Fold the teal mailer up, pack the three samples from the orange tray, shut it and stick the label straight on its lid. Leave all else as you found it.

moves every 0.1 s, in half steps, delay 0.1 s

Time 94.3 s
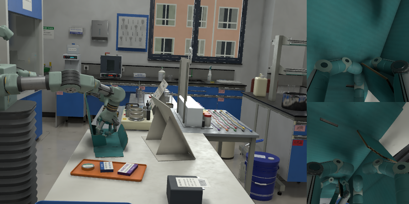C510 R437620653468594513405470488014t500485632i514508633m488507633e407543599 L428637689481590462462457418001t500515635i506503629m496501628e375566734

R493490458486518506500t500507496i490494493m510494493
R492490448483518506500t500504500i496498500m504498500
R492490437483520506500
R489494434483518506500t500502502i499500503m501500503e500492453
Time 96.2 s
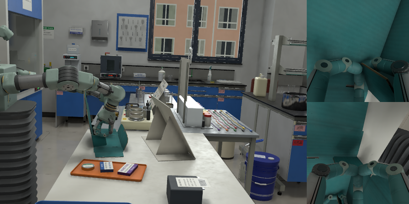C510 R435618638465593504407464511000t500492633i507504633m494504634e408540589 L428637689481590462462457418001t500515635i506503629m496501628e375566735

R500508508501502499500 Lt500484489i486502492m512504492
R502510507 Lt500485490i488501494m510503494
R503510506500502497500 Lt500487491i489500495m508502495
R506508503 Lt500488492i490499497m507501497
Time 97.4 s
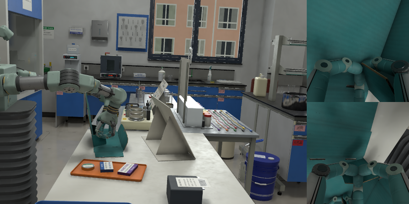C510 R439622639466594505407466512000t500492633i507504634m494504634e408544592 L428637689482590462462457418002t500516635i506503629m496501628e375566735

hold
Li493497499
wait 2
R499494501i496498497m504498497
R499486501499502501500t500500498i499499498m501499498
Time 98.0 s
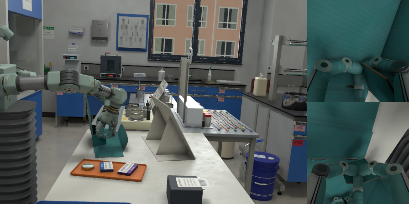C510 R439622639466594505407466512000t500492633i507504634m494504634e408544593 L428637689482590462462457418002t500516635i506503629m496501628e375566735

R497478509493518502500t500496499i503502499m496502499
R496474516489532503500t500497499i502501499m497501499
R495476520486540503500t500493500i506504500m493504500
R495482517486538503500t500496500i503502500m496502500
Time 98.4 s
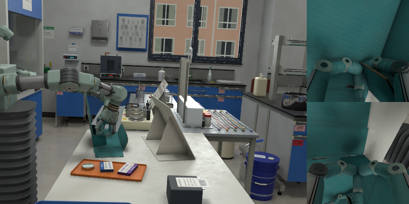C510 R438618641466594505410466527006t500489632i510505632m491505633e408541594 L428637689482590462462457418002t500516635i506503629m496501628e375566735

R497492511490526502500t500492500i507504500m493504500
R497498506t500497500i503502500m497502500
R499504501t500493500i506504500m494504500
R499508501t500497500i503502500m497502500
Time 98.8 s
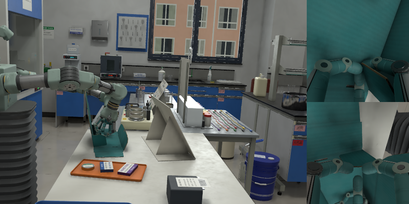C510 R438617643466594505414467538019t500482633i515509632m485509633e408541595 L428637689482590461462457418002t500516635i506503629m496501628e375566735

R500518500t500495500i505503500m495503500
R499528501
R499538501m498501500
R499540501t500500501i501500500
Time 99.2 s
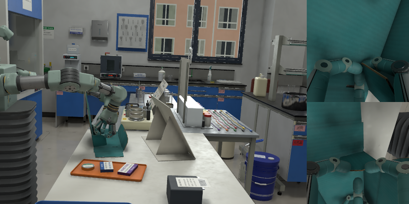C510 R438621643466594505414466538029t500477632i519512632m480511633e408544596 L428637689482590461462457418002t500516635i506503629m496501628e375566735

R500530500t500501500i500499500
R500520500t500505500i497498500m504498500
Rt500506500i496498500m504497500
Rt500505500i496498500m504497500
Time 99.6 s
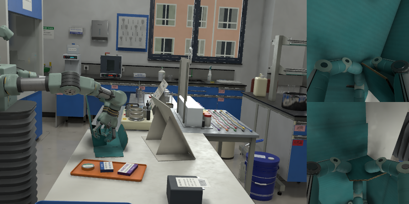C510 R438625643466594505414466538026t500480633i519511632m482511633e408546596 L428637689482590462462457418002t500516635i506503629m496501628e375566735

Rt500504500i496498500m504497500
Rt500504500i496498500m505498500
Rt500504500i496498500m505498500
Rt500504500i496497500m505498500
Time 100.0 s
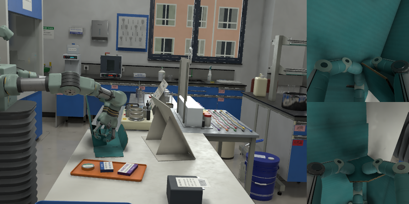C510 R438626643466594505414467538015t500485633i514508633m487508633e408547596 L428637689482590461462457418002t500516635i506503629m496501628e375566735

Rt500504500i496497500m504497500
Rt500505500i496497500m504497500
Rt500500499i495498500m502498500
Rt500499499i495498500m500500499
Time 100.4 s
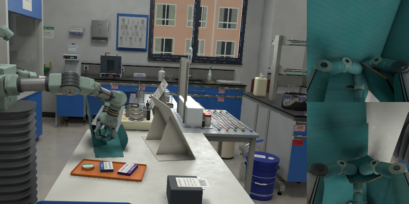C510 R438626643466594505414467538006t500489634i510505633m490506634e408547596 L428637689482590461462457418002t500516635i506503629m496501628e375566735

Ri495498500
Rt500501500i496499499m502499499
Rt500506496i492496493m510494493
Rt500512492i485493486m518490486
Rt500515489i480490480m522488480
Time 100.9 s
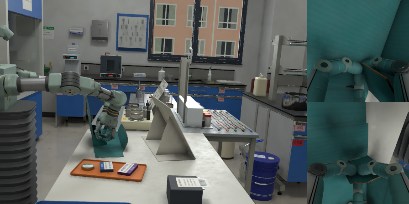C510 R438626643466594505414466538004t500490632i508503633m490506633e408547596 L428637689482590462462457418002t500516635i506503629m496501628e375566735

Rt500514490i482492483
Ri482492483m521487480
hold
Rm521486480
hold
hold
Rt500510493i486495489m517488485
Rt500509494i487496490m516489486
R499496501
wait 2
R500498503503496500500
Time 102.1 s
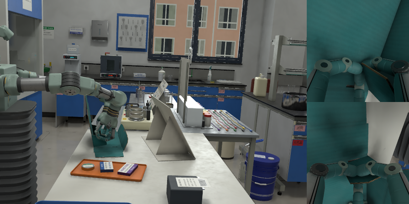C510 R438626643466594505414467538001t500492631i506501632m491506633e408547596 L428637689481590461462457418002t500516635i506503629m496501628e375566735

R502500504503494500500
R503504506503494500500
R504506504
R509510503
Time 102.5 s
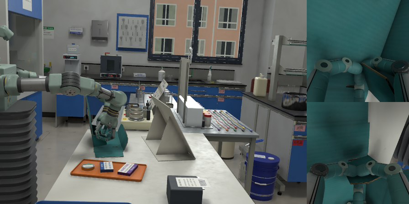C510 R438626643466594505413466535001t500492631i506501632m491506633e408547597 L428637689482590462462457418002t500516635i506503629m496501629e375566735

R510512501t500510492i485496489m518487483
R508512500t500512491i484495487m520486481
R508512500t500513490i482493485m521484478e499524501
R506512500
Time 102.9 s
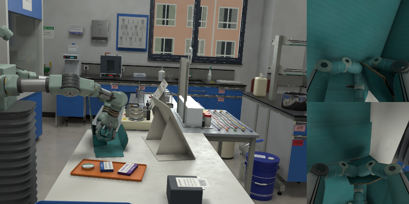C510 R439627644466594505413466535001t500493631i506502631m491507633e408549599 L428637689482591462462458418002t500516636i507503630m496501629e375566734

Ri482493485
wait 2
L490526504t500495497i497499499m502500499
L487518507497502503500t500499500i501500500m499500500
L487510507t500502500i502499500m498499500
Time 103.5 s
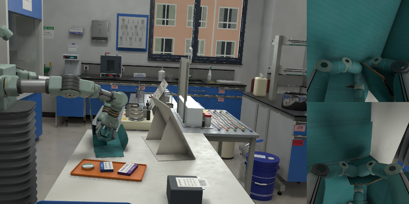C510 R439627644466594505413466535000t500493631i506502631m491507633e408550598 L428637689482591463462458417002t500516636i507503630m496501629e375566734

L487500507499500504500t500500499i500499500m499499500
Ri482494486 L487490507t500501499i501498500m497498500
L489478506499502501500t500499500i500499500m497499500
L493476504t500503499i502498499m495499499
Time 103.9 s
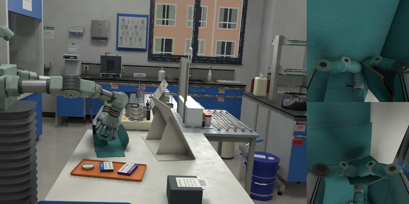C510 R440627644466594505413466535000t500493631i506502631m491507633e408550598 L428636690481591463462459417004t500518636i508502631m496500630e374565736

L496478502t500502500i503499499m494500499
L494486500i502500498m495500498
Lt500498500i501502498m497501497
Lt500498500i500501499m499503496
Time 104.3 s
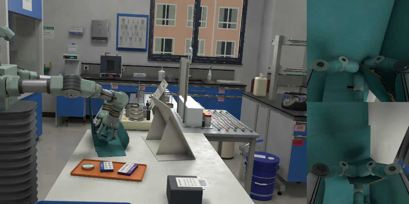C510 R440627644466594505413466535000t500493631i506502631m491507633e408550598 L427634691481591463462458418011t500520636i511500631m491496632e374563737

Lt500491497i496496502m502501500
L499496501t500491497i495496503m503500501
Ri482495487m521483477 Lt500491497m504501500
Ri482491483m521483478 Lt500499498i501498500m505503499
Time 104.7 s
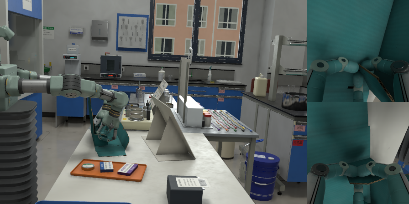C510 R440627644466594506413466535000t500493631i506502631m491507633e408550598 L427633691481591463462458418007t500514635i509497632m490494633e374563737

Lm506504499
hold
Lt500491495i491505494m508506493
Lt500484490i483509487m514510484
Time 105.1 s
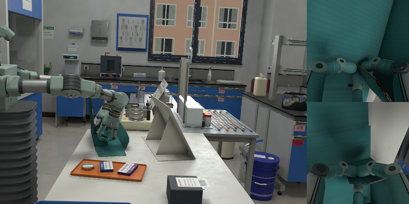C510 R440627644466594505413466535000t500493631i505502631m491506633e408550598 L427633691481591462462458418007t500514634i510495633m493494635e374563737

Lt500480486i478512480m519513478
Lt500486490i483511485m514511484
Lt500488492i485510487m512511487
Lt500489492
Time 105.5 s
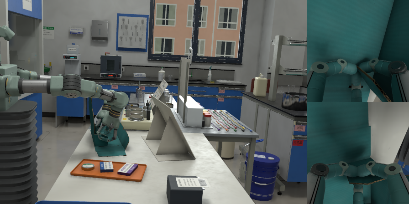C510 R440627644466594505413466535000t500493631i505502631m491506633e408550598 L427633691481591463462458418002t500510633i508494632m495494633e374563737

Li485511487
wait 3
L496496499m511510488
L494494500
L492492500
hold
Lt500488491i484511485m511511488
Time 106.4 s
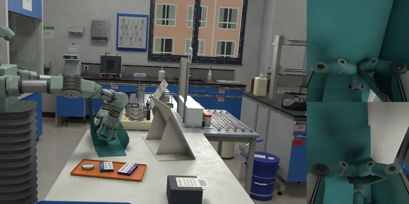C510 R440627644466594505413466535000t500493631i505502631m491506633e408550598 L427633691481591463462458418002t500511633i508494632m495494633e373563738

Lt500486490i482512483m513512486
L497496500t500485488i480513480m515513484
Lt500484488i479514479m515513483
L497498500
L497504500i480514479
L497510500
L497514500
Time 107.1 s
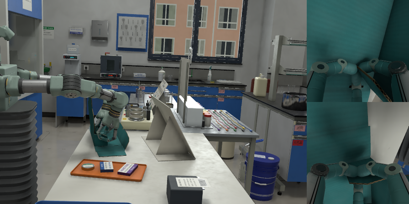C510 R440627644466594505413466535000t500493631i505502631m491506633e408550598 L426633691481591463462458418002t500510633i508494632m495494633e373563738

Rm522487480 L497514500t500487490i483512483m512511488
L496514499t500488492i485511486m510509491
L496514499m510509490
L496520499t500487491i483511484m511510489
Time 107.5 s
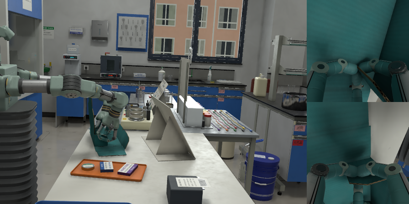C510 R440627644466594505413466535000t500493631i505502631m491506633e408550598 L426635691481591463462458418001t500511633i507495632m495495632e373564737

L496522499t500485488i481512481m513511487
Lt500483487i480512480m515511486
Li481510483m517511482
Li481510483
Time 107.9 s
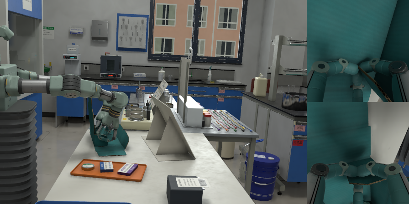C510 R440627644466594505413466535000t500493631i505502631m491506633e408550598 L427636691482591463461459418001t500511633i507497631m495496631e373565737

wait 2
L496522496
L496526496
L496528496
hold
L494530497
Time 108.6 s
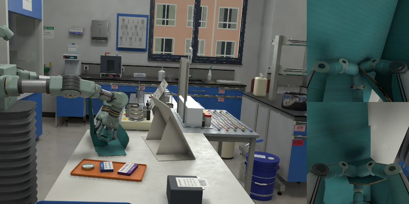C510 R440627644466594505413466535000t500493631i505502631m491506633e408551598 L427636691482591463461459417001t500512633i507498630m495497631e374565737

hold
hold
L493530496
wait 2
R498506496t500511491i484492484m520487482
R498504496499500501500t500505496i491496492m513492490
Rt500496500i503503499m501498497
R500504497t500492502i508506502m496502500
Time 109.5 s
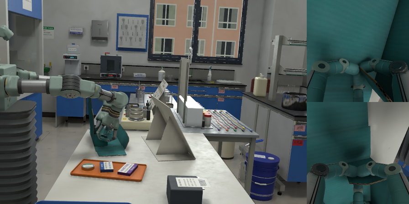C510 R440627644466594505413466536000t500492631i505502631m490506633e408551599 L427636691482591463461459417001t500512633i507498630m495498631e374565737

Rt500492502m496502500
Rt500493503i506504502m496503501
R500500497t500497501m498501500
R500498497t500497500i504502500m497502500
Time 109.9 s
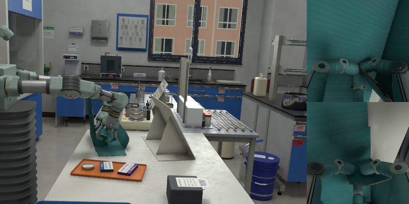C510 R440628644465594505413466536014t500484633i512507633m487508632e408551599 L427636691482591463461459417001t500512633i507498630m495498631e374565737

R501492499m498501500
R504484498t500497500i503502500m497502500
R507472501t500497500i503502500m497502500
R511458503t500497500i503502500m497502500
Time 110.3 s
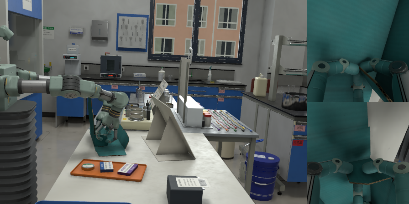C510 R440626644466594505413466536021t500481633i516509633m484509632e408550599 L427636691482591463461459417001t500512633i507498630m495498631e374565737

R516442504t500496500i504502500m496502500
R518430504i503502500
R518430504t500495500i505503500m495502500
R516440504
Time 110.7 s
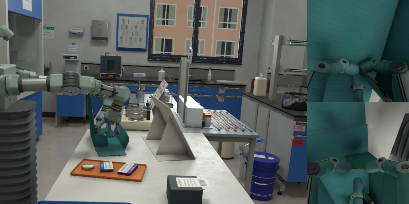C510 R443618645466594505413466536029t500477633i519511633m480511632e407547602 L427636691482591463461459417001t500512633i507498630m495498631e374565737

R509464503
R503482500m499501500
R499496499
hold
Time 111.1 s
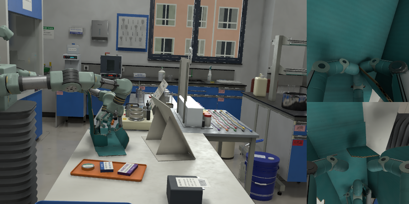C510 R445610646466594505413466536037t500474633i523513633m477513633e406544606 L427636691482591463461459417001t500512633i507498630m495498631e374565737

hold
hold
hold
R498502496
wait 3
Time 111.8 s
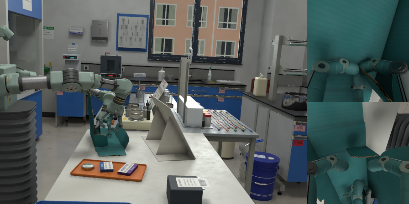C510 R445610645466594505413466536037t500473633i523513633m477513633e406545606 L427636691482591463461459417001t500512633i507498630m495498631e374565737

R497500497
R496500496 L491530495 B501500500
R493500496 L489530495 B502499501
R490500496 L484530493 B504499501
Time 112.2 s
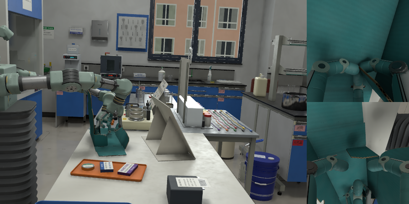C510 R445610645465594505413466536037t500473633i523513633m477513633e406544605 L427636691482591463461459417001t500512633i507498630m495498631e374565737

R486500495 L480530492 B506499501
R483500495500502500500 L477530492 B508499501
R479500496 L473530491 B510498502
R474500495 L470530491 B511497502
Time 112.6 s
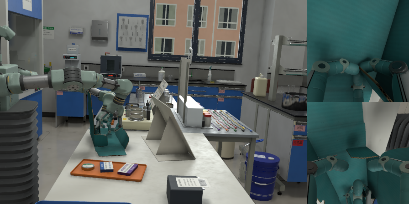C510 R445610645466594505413466536037t500473633i523513633m477513633e409542602 L427636691482591463462459417001t500512633i507498630m495498631e375565739

R472500492 L467530491497502503500 B512497502
R469500489 L466530489 B513497503
R467498491500502500500 L463530489 B515497503
R465500494 L460530489496502504500 B516497503
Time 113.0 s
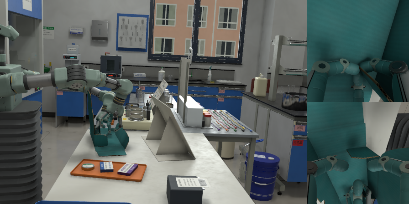C510 R445610645466594504413466535037t500473633i523513633m477513633e415539596 L427636691483591463461460417000t500512633i506498630m494498631e377565743

R463500492 L460530489 B516497503
R462500491501502501500 L459530488 B516496503
R459498491 L459528488497502503500 B517496503
R460500489 L457528487 B517497503
